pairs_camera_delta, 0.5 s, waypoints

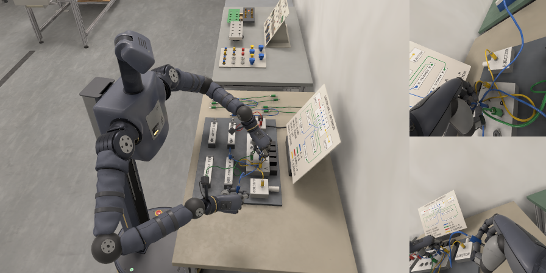R 131 209 1341, 35 -23 91, 93 19 -31, 2, tips 18 34 107, 19 57 108, 7 45 63, -10 43 56, -22 42 51. L 270 90 1661, 17 72 68, -61 -46 64, 4, tips 18 -33 107, 18 -60 108, 7 -44 66, -10 -42 60, -21 -39 54. Base. Camera 1250, -4 -75 -66

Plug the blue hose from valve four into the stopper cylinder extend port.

R: position x=+0 y=+0 z=+0 grip=-2 thumb thumb_x=+0 thumb_y=+8 thumb_z=-4 index index_x=+2 index_y=-9 index_z=-5 middle middle_x=+0 middle_y=+0 middle_z=+0 ring ring_x=+0 ring_y=+0 ring_z=+0 little little_x=+0 little_y=+0 little_z=+0 | L: position x=+0 y=+1 z=+1 rotation rx=+0.1 ry=-0.1 rz=+0.1 grip=+15 thumb thumb_x=-1 thumb_y=+11 thumb_z=+0 index index_x=-1 index_y=-11 index_z=+0 middle middle_x=+0 middle_y=+0 middle_z=+13 ring ring_x=+0 ring_y=+2 ring_z=+6 little little_x=+0 little_y=+0 little_z=+4
